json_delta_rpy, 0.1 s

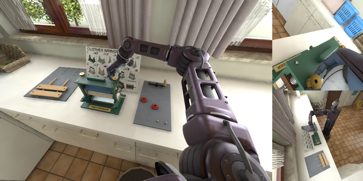R 560 -137 208, -1 1 -100, 38 92 0, 16, tips 13 18 104, 13 57 105, 5 36 62, -8 33 55, -18 33 50. Base. Head -28 46. Camera 123 -41 561, 61 -32 -72, -47 -88 0

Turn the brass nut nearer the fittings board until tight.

{"arm": {"rotation": {"roll": -0.2, "pitch": 0.1, "yaw": -9.8}, "grip": 0.12, "thumb": {"thumb_x": 0.8, "thumb_y": 5.6, "thumb_z": -1.0}, "index": {"index_x": 1.0, "index_y": -3.9, "index_z": -0.9}}}
